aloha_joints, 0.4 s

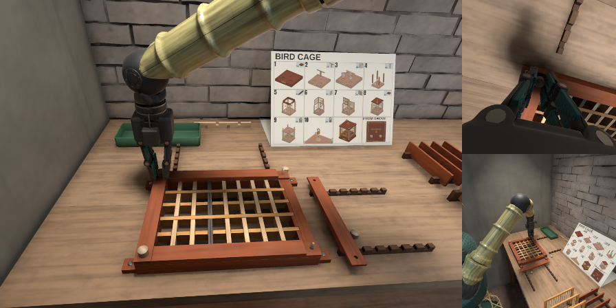R joints 134 -5 46 87 -33 -59 65, 707 202 62, 0 0 -100, -13 -99 0, 17. Torso joints 409. Camera 190 153 450, 80 -20 -57, -21 -98 4
[2.335, -0.093, 0.805, 1.527, -0.585, -1.029, 1.129, 0.16, 0.409]

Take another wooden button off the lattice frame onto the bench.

[2.343, -0.090, 0.808, 1.524, -0.580, -1.038, 1.125, 0.00, 0.409]
